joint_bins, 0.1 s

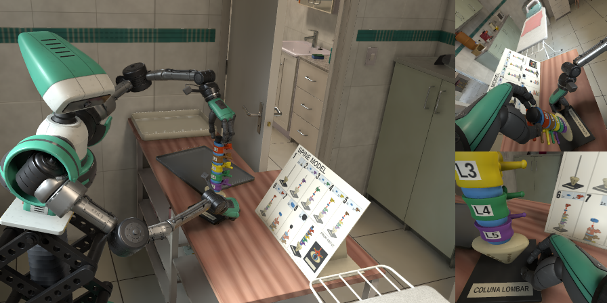R joints 60 9 -60 69 64 -45 26, 565 148 25, -25 53 -81, 89 46 2, 2, tips 21 34 123, 17 58 122, 6 44 73, -10 41 65, -21 39 58. L joints 133 59 -106 98 112 -64 -5, 537 195 309, -1 1 -100, -73 68 1, 38, tips 15 -20 124, 24 -73 125, 6 -73 125, -10 -40 64, -21 -39 58. Torso joints 210. Base. Camera 495 -1347 958, 5 91 -41, 100 -2 7

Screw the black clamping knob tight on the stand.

128 128 128 128 128 128 128 33 128 128 128 128 128 128 128 128 128 128 128 128 128 128 128 136 123 121 136 106 120 183 102 128 128 128 128 128 128 128 128 128 128 128 129 128 128 129 128 128 128 128
